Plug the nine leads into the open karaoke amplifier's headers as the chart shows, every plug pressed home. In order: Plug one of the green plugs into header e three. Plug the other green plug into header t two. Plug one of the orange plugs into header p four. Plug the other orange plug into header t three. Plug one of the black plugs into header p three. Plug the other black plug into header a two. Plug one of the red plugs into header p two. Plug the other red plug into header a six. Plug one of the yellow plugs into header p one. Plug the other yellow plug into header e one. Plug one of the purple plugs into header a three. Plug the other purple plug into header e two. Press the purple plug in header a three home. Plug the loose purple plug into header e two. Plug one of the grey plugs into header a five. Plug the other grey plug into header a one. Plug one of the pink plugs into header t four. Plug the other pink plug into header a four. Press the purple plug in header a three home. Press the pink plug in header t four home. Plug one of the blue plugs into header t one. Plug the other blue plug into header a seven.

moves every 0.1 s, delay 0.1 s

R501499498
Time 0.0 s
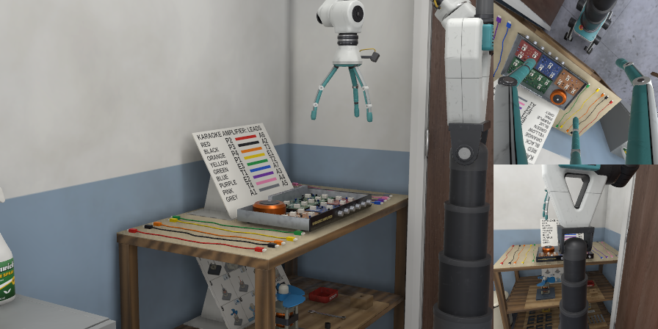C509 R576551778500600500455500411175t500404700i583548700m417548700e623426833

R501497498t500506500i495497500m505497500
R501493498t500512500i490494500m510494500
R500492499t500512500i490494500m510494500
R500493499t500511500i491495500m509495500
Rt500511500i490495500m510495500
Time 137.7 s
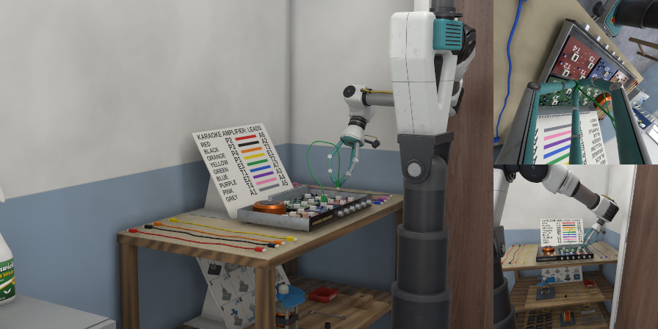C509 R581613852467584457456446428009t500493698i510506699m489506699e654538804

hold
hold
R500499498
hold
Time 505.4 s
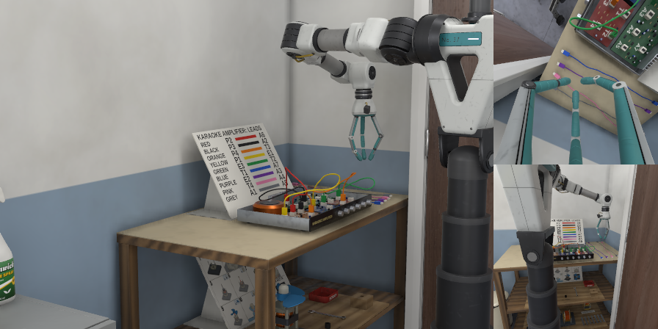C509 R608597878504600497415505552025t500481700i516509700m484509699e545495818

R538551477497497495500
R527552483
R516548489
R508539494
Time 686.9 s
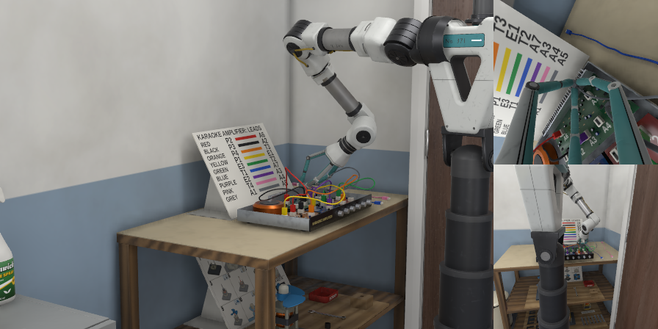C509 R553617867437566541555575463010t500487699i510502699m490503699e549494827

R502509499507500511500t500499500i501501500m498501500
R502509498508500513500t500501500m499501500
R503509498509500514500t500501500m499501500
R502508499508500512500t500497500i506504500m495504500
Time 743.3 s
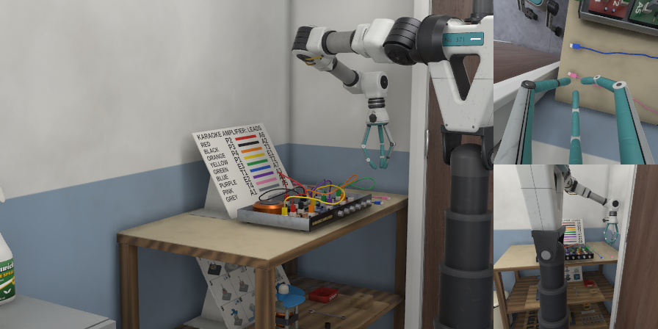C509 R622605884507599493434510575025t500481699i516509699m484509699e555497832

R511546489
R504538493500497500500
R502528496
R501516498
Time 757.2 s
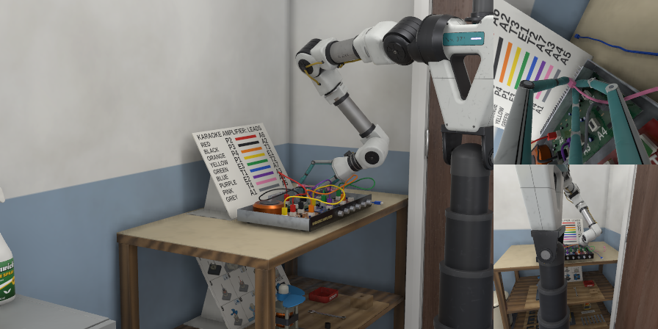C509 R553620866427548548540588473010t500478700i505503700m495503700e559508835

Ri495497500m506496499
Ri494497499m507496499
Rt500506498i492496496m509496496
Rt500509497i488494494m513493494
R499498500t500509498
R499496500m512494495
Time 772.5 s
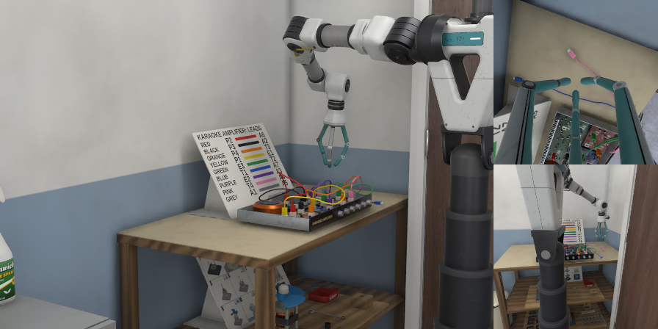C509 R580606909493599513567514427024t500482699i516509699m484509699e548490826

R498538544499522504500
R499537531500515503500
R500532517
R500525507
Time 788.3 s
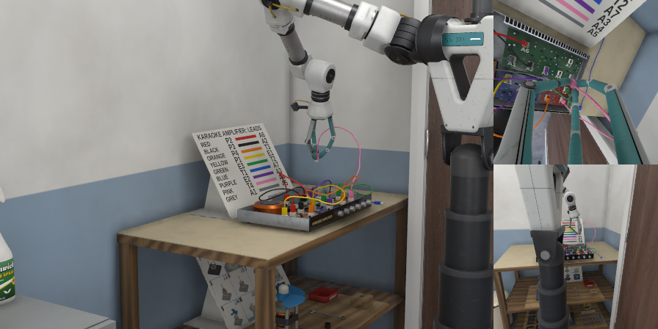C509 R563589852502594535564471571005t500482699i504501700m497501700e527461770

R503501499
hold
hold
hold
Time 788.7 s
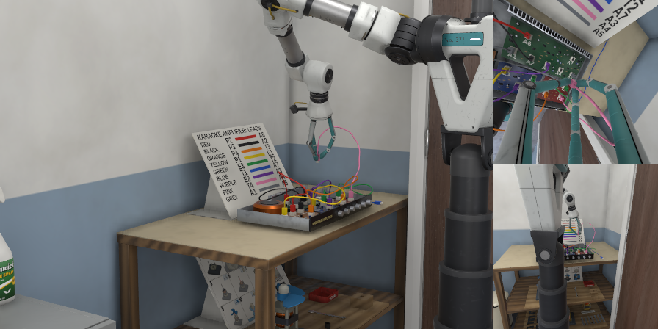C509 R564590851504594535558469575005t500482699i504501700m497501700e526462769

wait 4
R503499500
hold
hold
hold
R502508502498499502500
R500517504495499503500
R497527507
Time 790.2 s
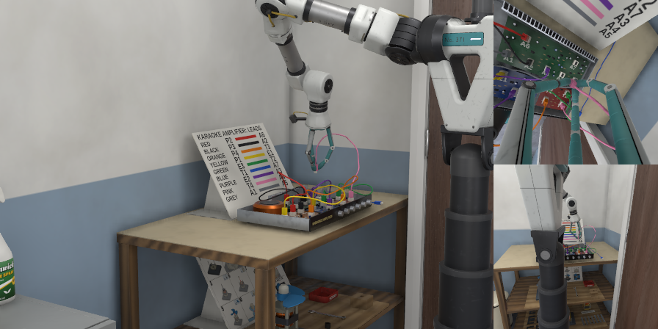C509 R562600854502595530558474577005t500482699i504501700m497501700e526467779

R502530500
R507525496
R509521494
R511517493
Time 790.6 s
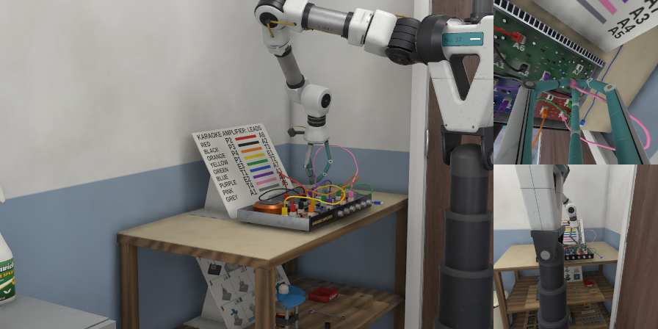C509 R561611854502595531558474577005t500482699i504501700m497501700e526473785

R510513494
R509508495
R507505496
hold
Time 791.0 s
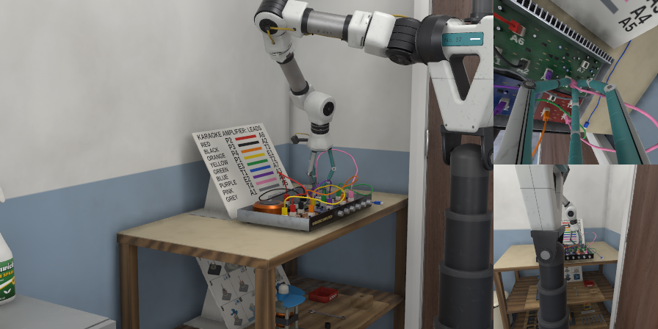C509 R564616852502595531558474577005t500482699i504501700m497501700e525478787

R504501498
hold
hold
hold
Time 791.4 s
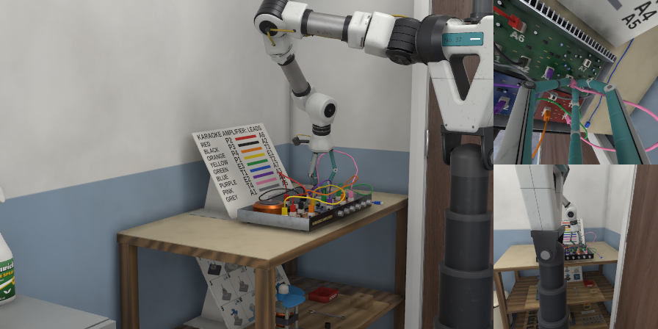C509 R565617852502595531558474577005t500482699i504501700m497501700e525479787

R502500499501501501500t500519493i473486486m527485486
R502501498501503501500t500528488i462480477m537479477
R502502498t500529488m538479476
R502503498501502501500i462479476
R502503499t500527489
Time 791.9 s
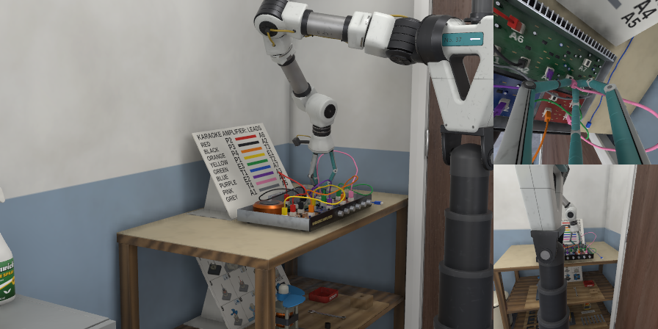C509 R565618852502595531560474576003t500485698i504501700m498502700e525479787

R502504499
R502504499
R502505500
R502506500
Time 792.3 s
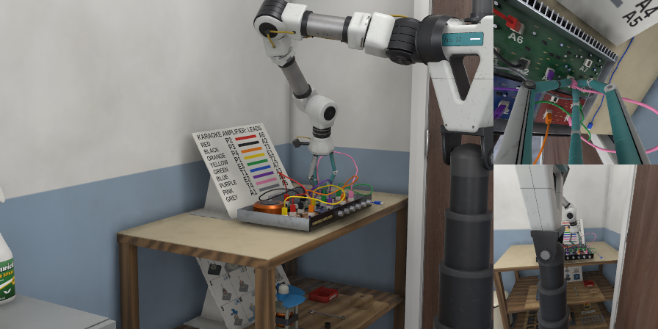C509 R565619851502595532561474575003t500485698i504501700m498502700e525480787

R502507500
R502508500
R502509501
Ri461478476
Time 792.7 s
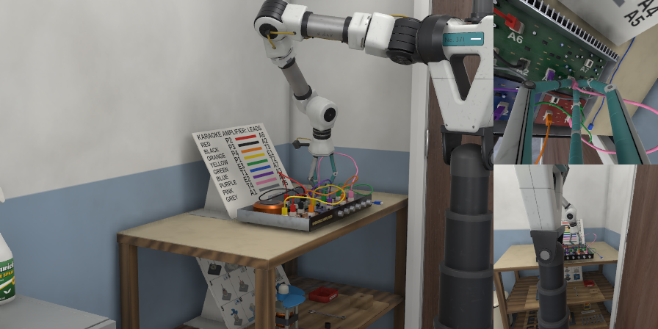C509 R565620851501595532561474575002t500486697i505502700m498503700e525481788

R502508501t500524491
R502508501
hold
hold
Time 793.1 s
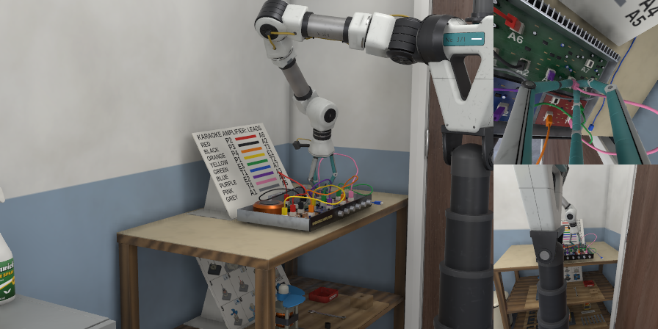C509 R565620851501595532561474575002t500487696i505503700m498504700e525481788

R501505500501501498500
R500504499502502497500
R500503498503504496500
R499504498504504495500
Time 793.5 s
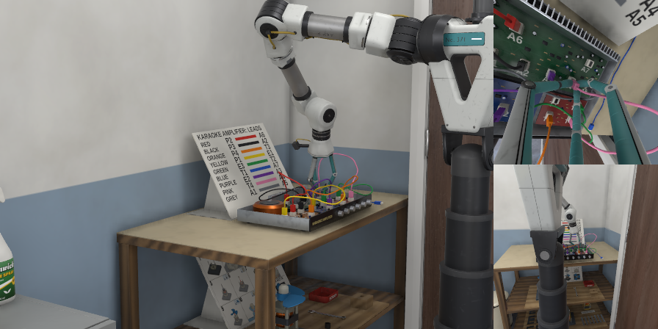C509 R564620851503594533561472574002t500488696i505503700m498504700e525481788

R499504499504504495500
R499504499503504496500
R500505500
R501507500
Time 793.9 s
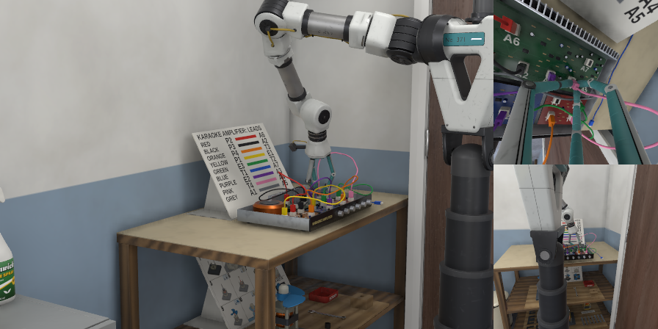C509 R564620851508593536563467571002t500488696i505503700m498504700e525479786

R501508501
R501509501
R501509501
hold
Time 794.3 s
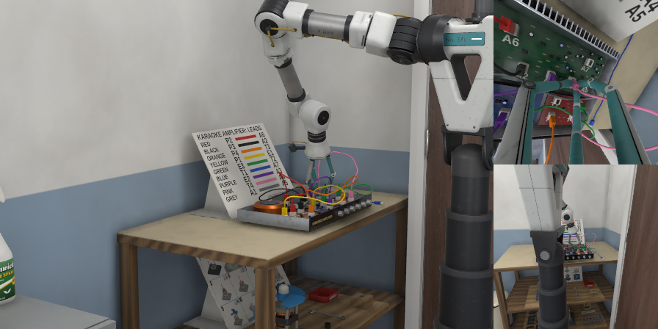C509 R564621851509593536563467570002t500488695i505503700m498504700e525479787

hold
R501507501500500499500
hold
hold
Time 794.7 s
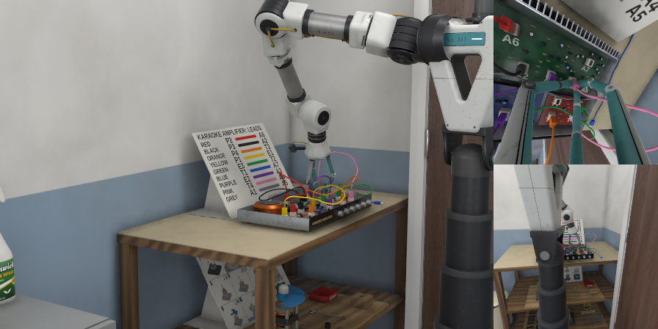C509 R564621851509593536563467570002t500488695i505504700m499504700e525480787

hold
R500504500499500498500
R501502499497500496500
R505502497495501494500e515482529
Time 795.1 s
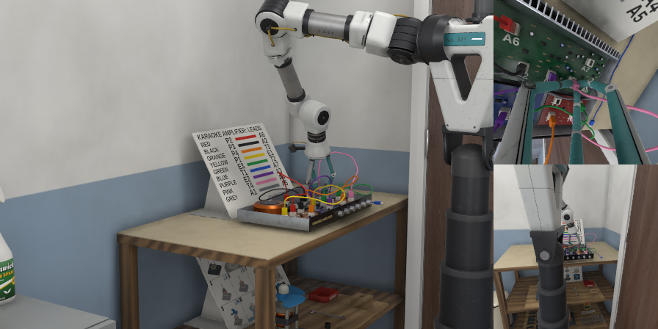C509 R564621851509593535562467571002t500488695i505504700m498504700e525479787

R503502499496500494500e513486525
R498502503498500495500e504498509
R496502503499500496500
R498504502499500497500
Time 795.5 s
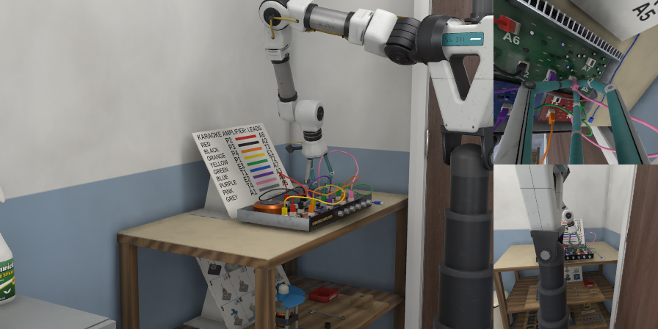C509 R564621851515594530560467573002t500488696i505503700m498504700e529473794

R501506500500500498500
R501507500
R502509501
R502509501
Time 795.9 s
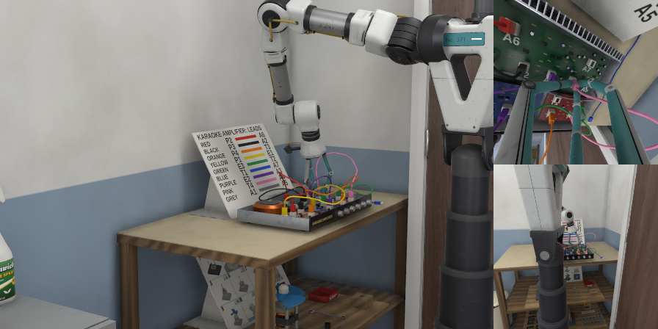C509 R564621851516594530560467573002t500488695i505504700m499504700e528475791

R501509501
hold
hold
hold
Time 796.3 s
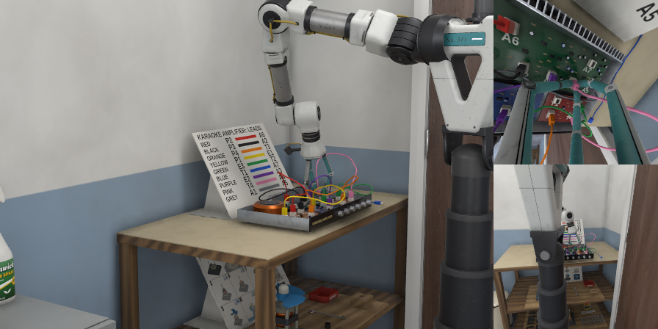C509 R564622851516594529560467573002t500488695i505504700m499504700e528476792

hold
R501505501
R501503502498500502500t500515496i469481483m529480483
R503501502495500504500t500510498i475485487m523483487e509496519
R504500503492500505500t500507499i479487490m518486490e513493525
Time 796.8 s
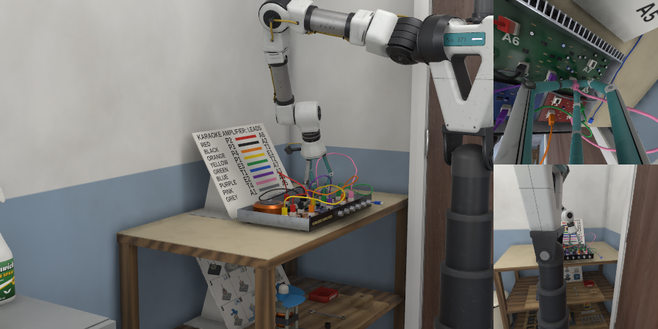C509 R564622851515595528560469574003t500488696i505504700m498504700e528475793

R504500503491500506500t500500501i489493495m509492495
R504500503491500506500t500499502i492495497m506494497
R504500502491500506500
R503499501493500505500t500500501i496498498m502497498
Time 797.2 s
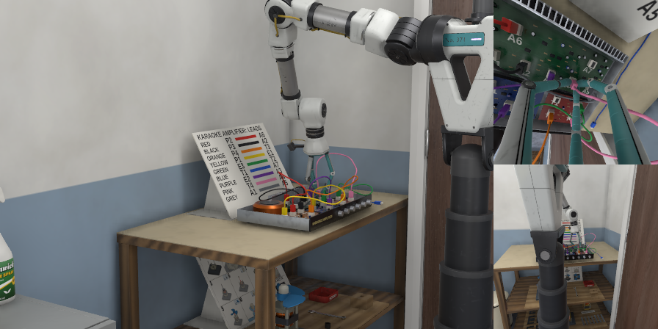C509 R564622851508598519562480576005t500484698i505503701m497503700e534472802

Rt500500501i504503499m494502499
Rt500499500i510507499m488506499
R502499499t500499500m488506499
Rt500499500i507504500m490505500
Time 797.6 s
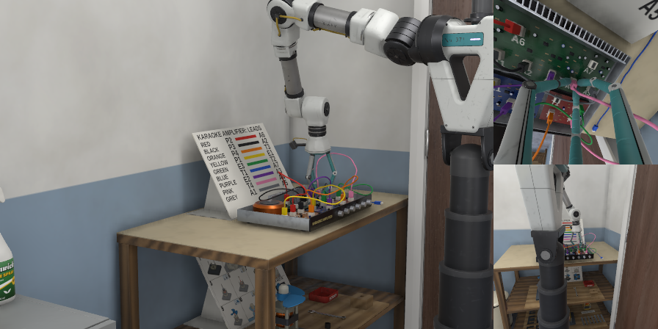C509 R564622851505599514562486577017t500482699i512507699m489507699e536471805

Rm493503500
R502496499
R502492499m497500501
R502486499
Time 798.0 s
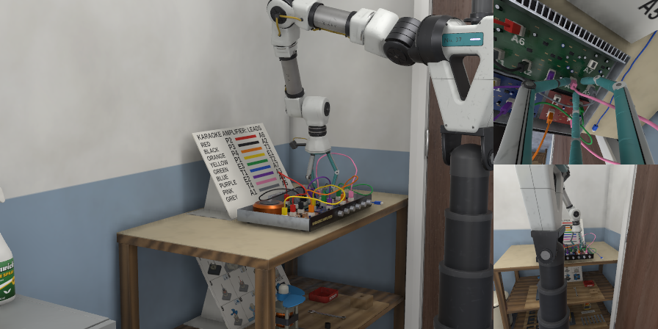C509 R564621852505599514562486577026t500482699i516509700m482511699e536471805

R502482499
R503476499m500499501
R502472499
R502477499m501499500
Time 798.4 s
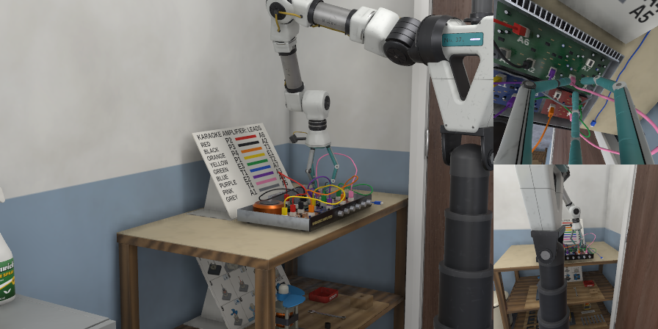C509 R564616852505599514562486577026t500482699i516509700m481510700e535468802

Rm502500499
Rm502500499
hold
Rm501500500
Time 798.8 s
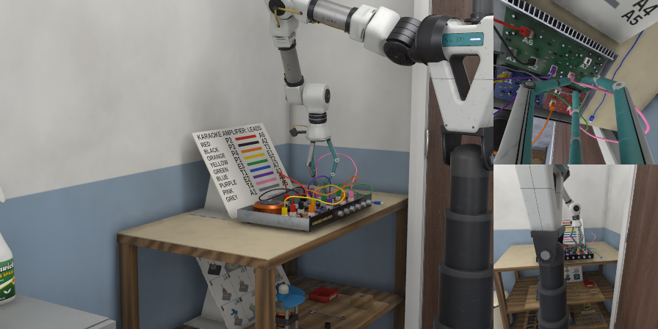C509 R564611851505599514562486577025t500482699i516509700m484509699e534465798

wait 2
R499496495497499501500e501502503
R495494490494498503500
R490493484490496505500
R488496482487495506500
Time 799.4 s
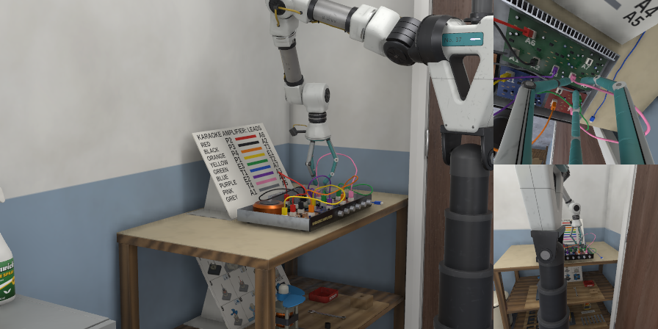C509 R563611850504599511562489578024t500482699i516509700m484509699e535464798

R487502482485495507500
R488509484485495507500
R492516488488496506500
R496520493491497505500
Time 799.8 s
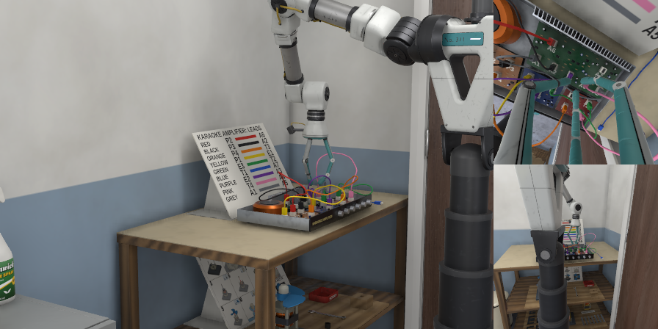C509 R558611843497600496558505582024t500482699i516509700m484509699e536464802

R499520496
R500518498
R501513499
hold
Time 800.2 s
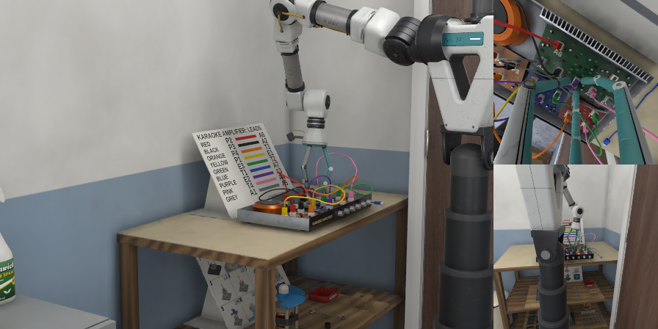C509 R557618841493599488555514582024t500482699i516509700m484509699e538469808

R502503499
hold
Rm499499500
Rt500502500i498498500m502498500
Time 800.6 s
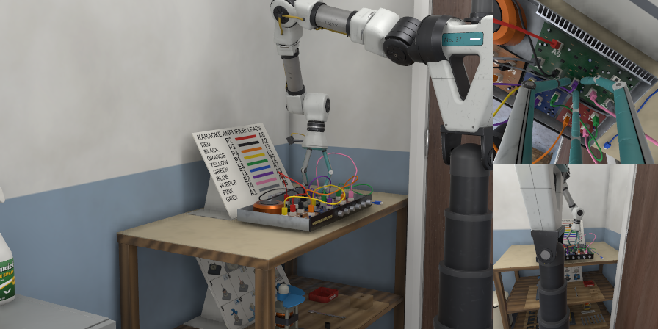C509 R557620841493599488555514582024t500482699i516509700m485510699e539470809

Rt500505500i496497500m504497500
Ri496498500
Rt500505500i495498500m504498500
Rt500505500i495498500m504498500
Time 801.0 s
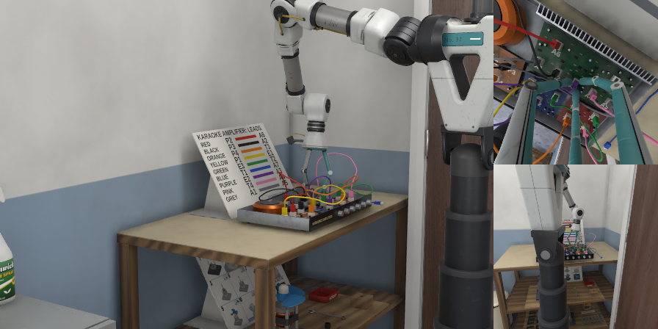C509 R557620841493599488555514582016t500486699i513507700m488507699e539470809

Rt500505500i495497500m504498500
Rt500504499i494496498m505497499
Rt500511496i486491494m514492495
Rt500518493i478487490m521488490
Rt500518493i477486490m522487490
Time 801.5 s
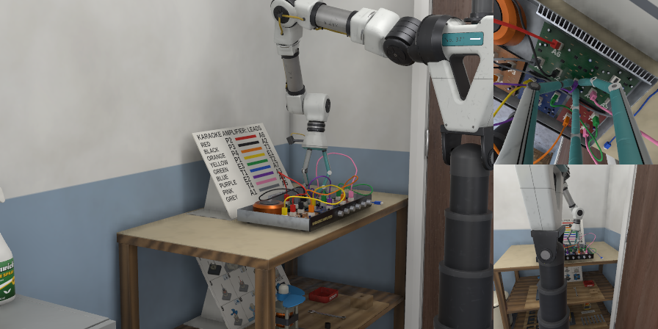C509 R557620841493599489555514582011t500489700i510506700m490506700e539470809

Ri478486490
Rt500515494i488488493m517489492
Rt500513495i492490495m514491494
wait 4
R500498499
R499498499
hold
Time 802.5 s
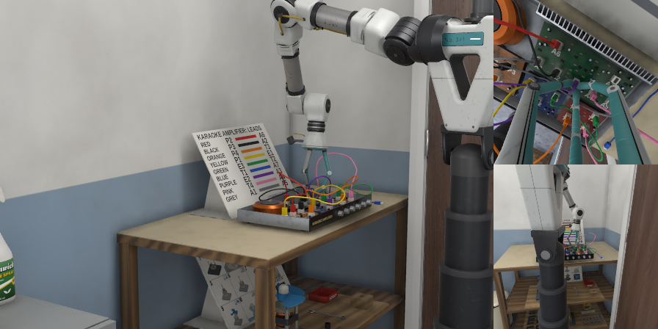C509 R557620841493599488555514582006t500489699i502507698m492506699e539470809

Rt500515495i490488494m517489493
Rt500516494i488487493m519488492
Rt500518493i486486492m521487490
hold
R501499499t500520492i484484490m523485489
R502499499501500502500i483484490
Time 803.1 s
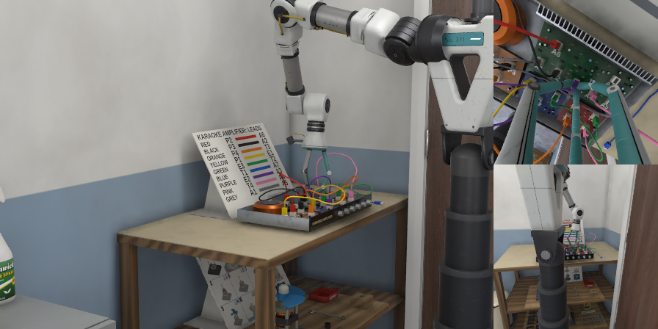C509 R557620841493599489555513582006t500490699i501507698m492506699e538470809

R503500498501500503500m524485488
R504500498502500503500
R504501498502500503500t500518493i486485492m521486490
R503501498t500516494i488487493m519488491
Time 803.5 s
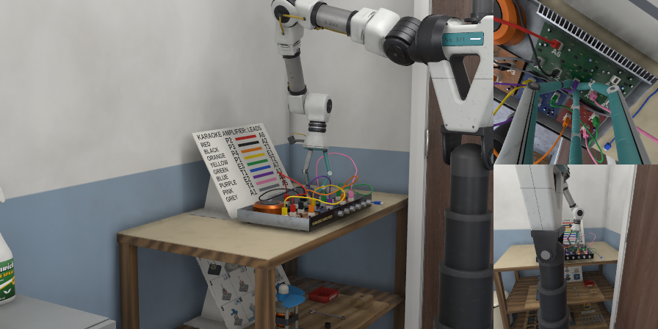C509 R557620841491599490555514583006t500490699i501507698m492506699e539470810

R503502498501500502500t500518493i486485492m521487490
Rt500520492i484484490m524485488
hold
R502502499
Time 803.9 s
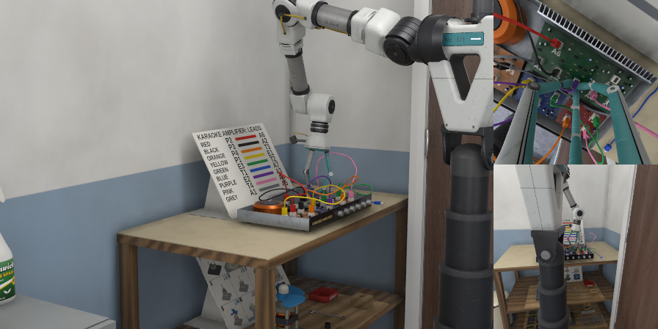C509 R557620841489599491554513583006t500490699i501507697m492506699e540470811

Rm523485489
hold
hold
R501502498t500521492i483483490m525485488
hold
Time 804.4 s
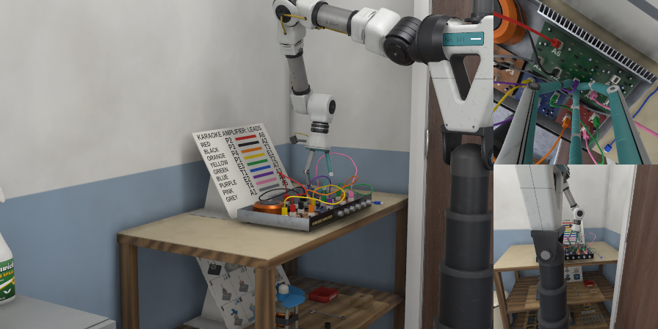C509 R557620841488599491554514583006t500490699i501507697m492506699e540470811

R501502497i482483490
R501503497
R501504497
hold
